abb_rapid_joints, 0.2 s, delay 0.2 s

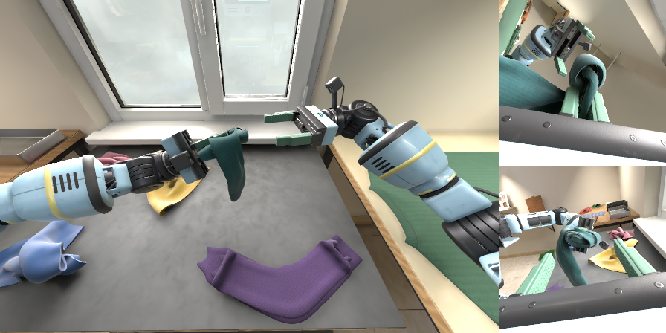R joints 101 33 -53 79 -34 67 -71, 583 -58 409, -18 98 -1, 98 18 -1, 90. L joints 116 49 -96 104 46 39 -29, 554 55 396, 18 -92 35, 35 39 85, 12. Torso joints 255. Base. Head 0 43. Camera 242 0 607, 73 0 -68, 0 -100 0
T_ROB_R: MoveAbsJ [101.4,32.8,-52.7,79.0,-34.0,66.5,-70.6], vmax, fine, tool0;
T_ROB_R: g_MoveTo 89.8;
T_ROB_L: MoveAbsJ [115.8,48.5,-96.1,104.0,46.0,38.6,-29.3], vmax, fine, tool0;
T_ROB_L: g_MoveTo 11.9;
Set_torso [255.2];
Set_base [0.0,0.0,0.0];
Set_head [-0.1,43.0];

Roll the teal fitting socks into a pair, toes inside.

T_ROB_L: MoveAbsJ [118.4,48.5,-99.2,104.2,48.2,39.4,-13.1], vmax, fine, tool0;
T_ROB_L: g_MoveTo 6.6;
Set_base [-0.1,0.1,0.0];
